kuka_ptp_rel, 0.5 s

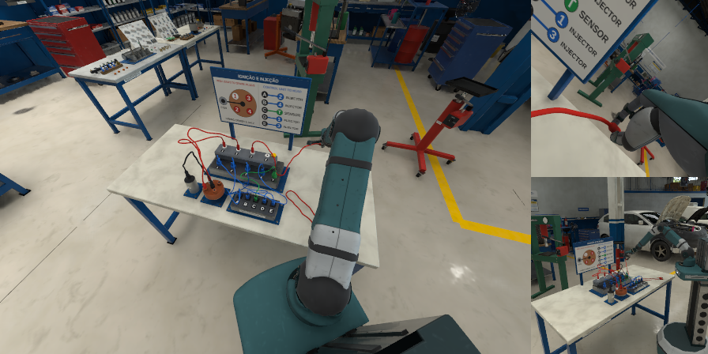R joints 35 45 90 -9 -2, 651 -393 981, 23 -18 -96, 80 -53 29, 0, tips 11 38 123, 21 60 126, 7 45 63. Torso joints 673. Base. Head -19 49. Camera 13 147 1622, 62 -22 -76, -33 -94 0

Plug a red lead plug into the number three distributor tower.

PTP_REL {A1 -0.38, A2 -8.29, A3 15.85, A4 -10.79, A5 21.44}
SET_thumb({thumb_x 3.5, thumb_y -0.4, thumb_z 0.2})
SET_index({index_x 1.0, index_y -0.4, index_z 0.0})
